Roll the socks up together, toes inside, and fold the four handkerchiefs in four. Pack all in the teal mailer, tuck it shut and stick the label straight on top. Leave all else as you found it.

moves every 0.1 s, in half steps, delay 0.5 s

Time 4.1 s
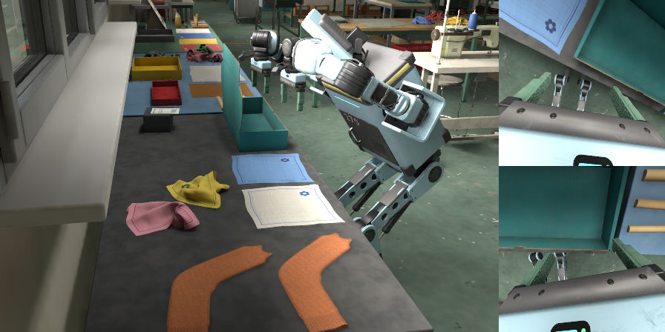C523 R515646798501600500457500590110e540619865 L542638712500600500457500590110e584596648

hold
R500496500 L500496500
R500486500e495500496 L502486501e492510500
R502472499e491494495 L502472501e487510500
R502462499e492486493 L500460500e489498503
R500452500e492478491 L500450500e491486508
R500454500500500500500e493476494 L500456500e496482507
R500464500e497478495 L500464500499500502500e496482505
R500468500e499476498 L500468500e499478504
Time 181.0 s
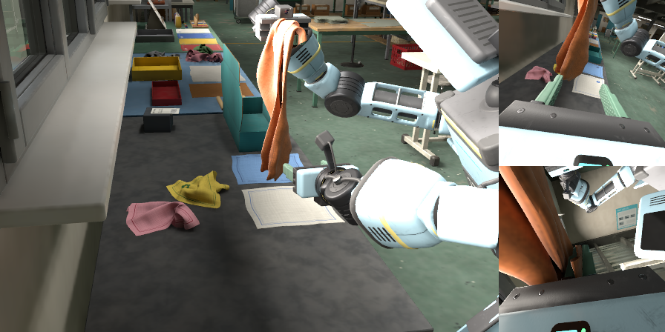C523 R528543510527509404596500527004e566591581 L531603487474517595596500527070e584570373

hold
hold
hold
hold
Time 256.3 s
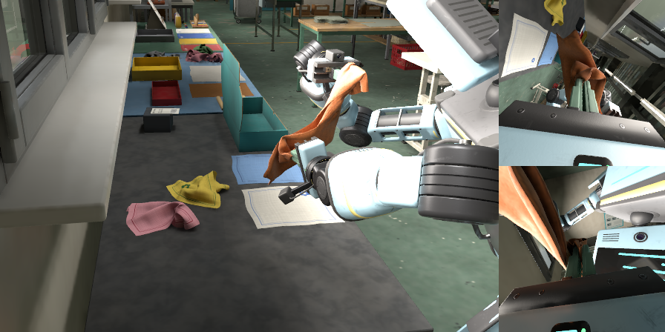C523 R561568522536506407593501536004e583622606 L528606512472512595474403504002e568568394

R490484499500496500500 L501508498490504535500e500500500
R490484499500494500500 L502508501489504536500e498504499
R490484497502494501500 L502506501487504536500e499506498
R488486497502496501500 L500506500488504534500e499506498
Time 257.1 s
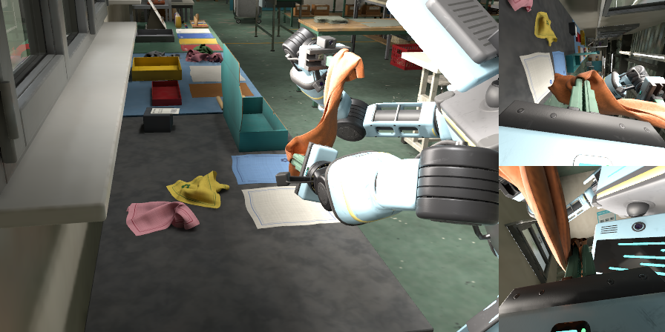C523 R557559522543507410590501543004e576613600 L529609512471513595530407522002e568569394

R484490497500496500500 L500506500489504536500
R484488497502496501500 L501506498490504535500
R486490498502494501500 L502506501490506535500
R486490498 L502506501490506535500
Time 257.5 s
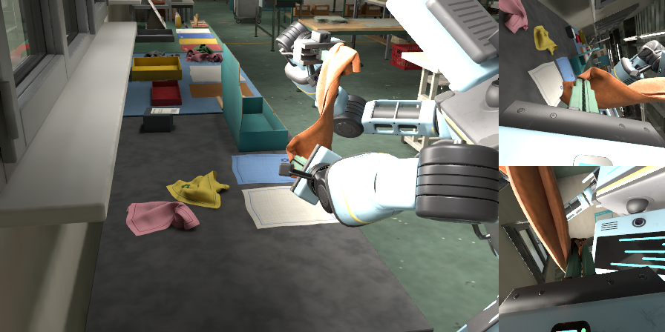C523 R554556522546507412589500546004e573610596 L529610512472513595554420527002e568568395

R485492496500496500500 L502508501488504534500
R485492496500494500500 L502506501487504536500
R484492497500494500500 L502506501489504536500
R482494497500496500500 L502506501490506535500
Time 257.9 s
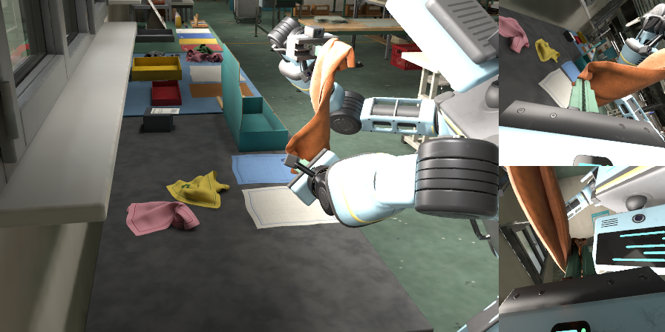C523 R551554521549508413587500549004e571607593 L529611512471513595571437531002e568568396

R480494496502496501500 L502506501488506534500e502472528
R480496496502494501500 L500506500488504534500e509438561
R482496497 L500504500490504528500e512434572
R482498497500496500500 L498502499495504517500
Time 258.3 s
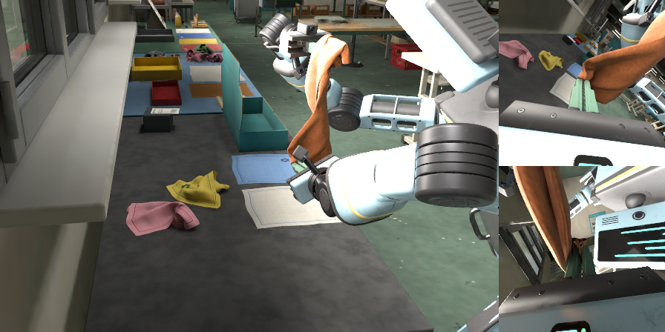C523 R547552521553508415585500553004e568603588 L530613512471514595588464532002e568564399

R488498497 L498500499498502506500e502490515
hold
hold
L501500502
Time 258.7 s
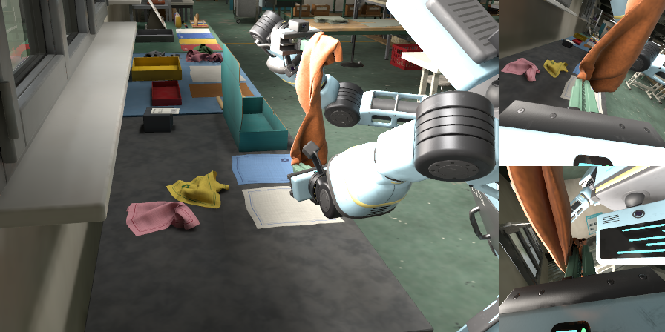C523 R543551520555508417583500555004e567599585 L530614512471514595594487531002e569557406

hold
hold
hold
hold
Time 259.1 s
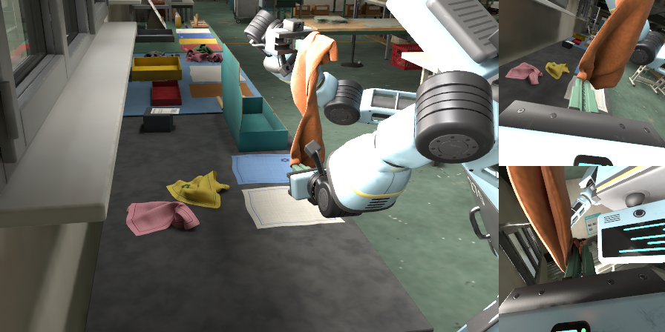C523 R541551519556508418583500556004e566597582 L530614512471514595595492530002e570552411

L500500500501500498514
L500500500502498494531e498512487
L500500500502498492500e497514482
L499500498502498492532e497516482
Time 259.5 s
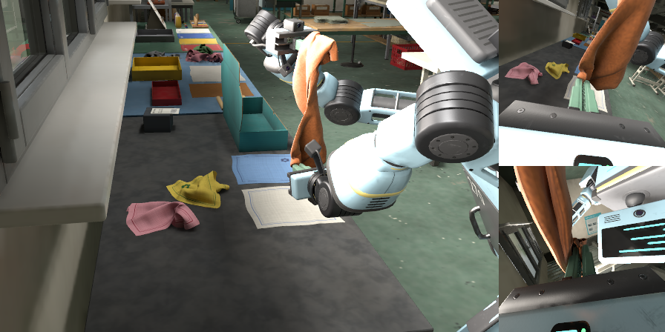C523 R541551520556508418583500556004e566597582 L530614512471514595595492530002e570552411

L500500500504498493500e496514484
L501502498504498493510e496514484
L507500483502498494500e502518465
L513500468502500494506e509522446
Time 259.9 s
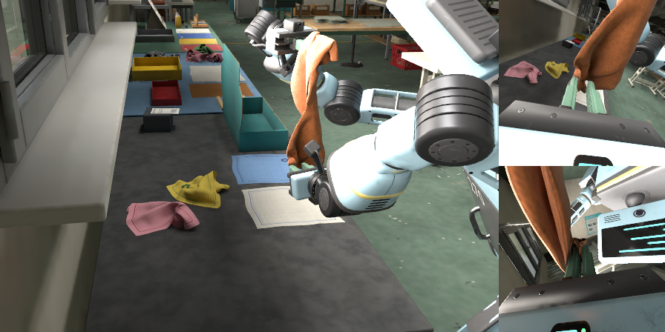C523 R541551520556508418583500556004e566597582 L530614512471514595595489531025e569553410

L516502459502500494500e515516448
L516502459501500496506e518518447
L516500461501500496500e519524441
L516502461501500496506e520532439
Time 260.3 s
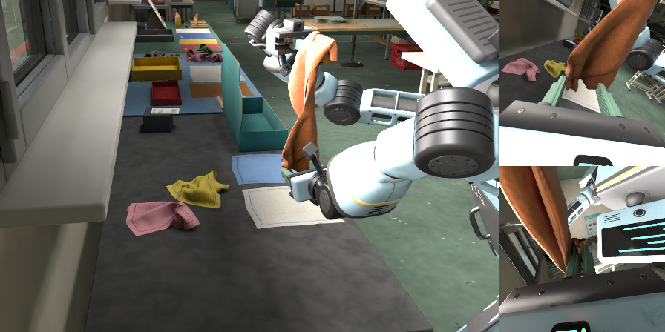C523 R541551520556508418583500556004e566597582 L530614511470514595593483532057e569557404

L516502461501498496500e522538438
L514502465501498496500e523538444
L509502478
L502500492
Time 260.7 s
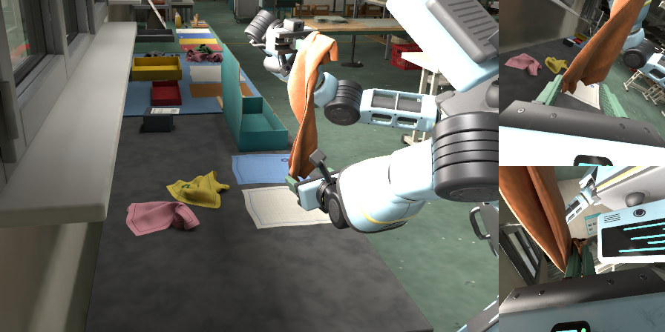C523 R541551520556508418583500556004e566597582 L533615503471514595593479532069e572560395

hold
hold
hold
hold
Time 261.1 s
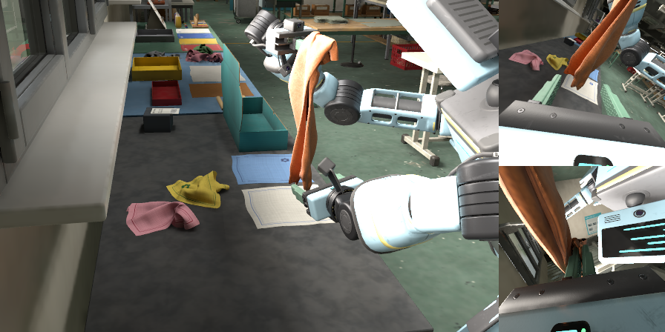C523 R542551519556508418583500556004e566597582 L537615495470514594592477533075e577568381

hold
hold
hold
hold
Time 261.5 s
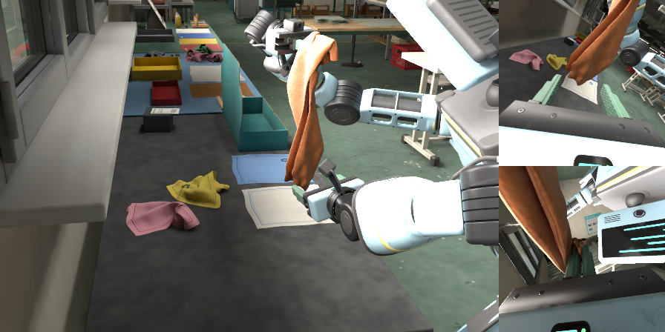C523 R541551520556508418583500556004e566597582 L537615495470514594592476532075e577568381

hold
hold
hold
hold
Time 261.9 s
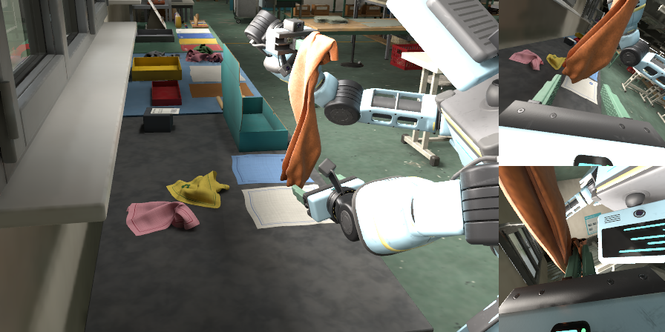C523 R541551520556508418583500556004e566597582 L537615495470514594592477532075e577568381

hold
hold
hold
hold
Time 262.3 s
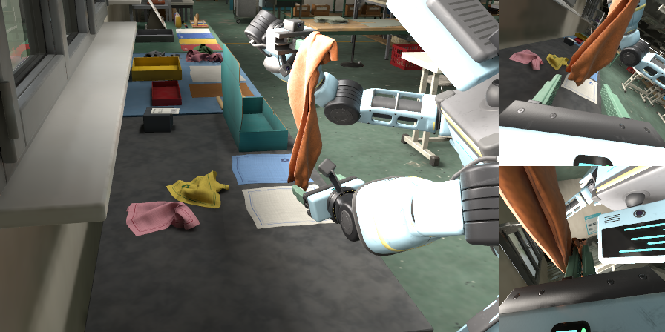C523 R541551520556508418583500556004e566597582 L537615495470514594592477532075e577568381

hold
hold
L502500501500502500500
L507502504500504500500
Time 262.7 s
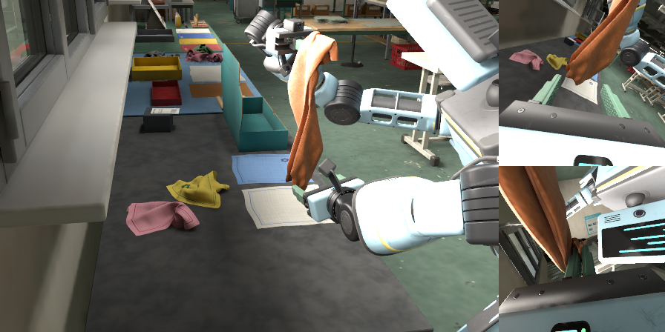C523 R541551520556508418583500556004e566597582 L537615495470514594592477532075e577568381

L513504506500506500500e497518497
L520504510500510500500e496530491
L524506511499512502500e498534485
L526508510499512504500e498540487
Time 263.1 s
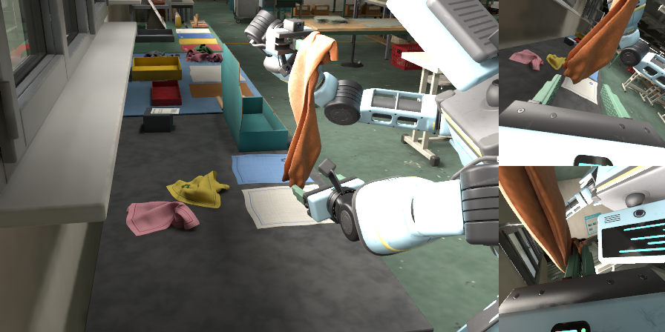C523 R541551520556508418583500556004e566597582 L537615495470514595592477532075e577568381

L525510507498512506500e498548485
L518510503497512510500e501550484
L511512497497508512500e504550480
Re500502500 L504512493497502512500e508548479
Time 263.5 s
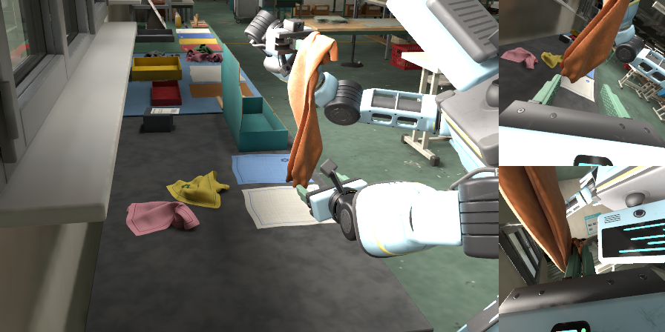C523 R541551520556508418583500556004e566597582 L541616497477514596594477526075e576574379

Re500498500 L495508488497498512500e512544481
L487512486495496511500e514544479
L482508484494492513500e513538483
L480508482497490512500e512530487
